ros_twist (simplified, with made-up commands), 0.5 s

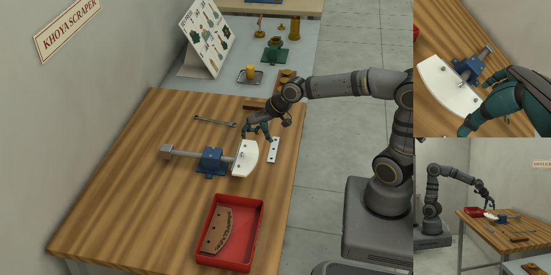R 472 -32 125, 0 0 -100, 100 1 0, 51, tips 12 -5 104, 13 80 104, 5 37 63. Base. Camera 272 1031 1023, 25 -73 -63, -96 -28 -6

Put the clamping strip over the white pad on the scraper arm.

twist: {linear: {x: -0.063, y: -0.142, z: -0.048}, angular: {x: 0.00, y: 0.00, z: 0.00}}
gripper: {position: 0.034}
thumb: {thumb_x: 0.001, thumb_y: 0.010, thumb_z: -0.012}
index: {index_x: 0.000, index_y: -0.024, index_z: -0.017}
middle: {middle_x: 0.000, middle_y: 0.000, middle_z: 0.000}
cmd_vel: {linear: {x: 0.000, y: 0.000}, angular: {z: 0.000}}
